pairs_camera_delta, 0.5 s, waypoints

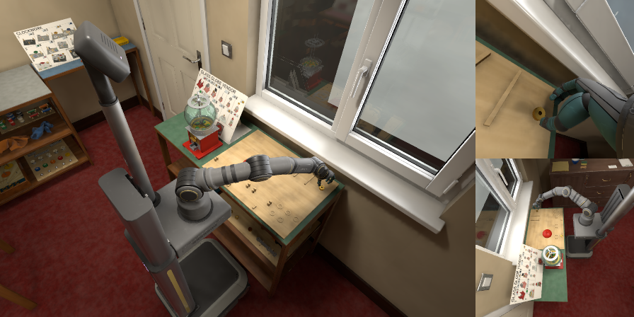R 422 119 1330, -1 68 74, 92 -29 28, 36, tips 12 15 105, 20 63 105, 5 64 105. Base. Camera 1920, 0 -68 -74

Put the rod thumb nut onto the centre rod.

position x=+1 y=+25 z=+28 rotation rx=+0.0 ry=+0.4 rz=-0.4 grip=+1 thumb thumb_x=+0 thumb_y=+0 thumb_z=+0 | base forward=+0 left=+0 turn_left=+0.0
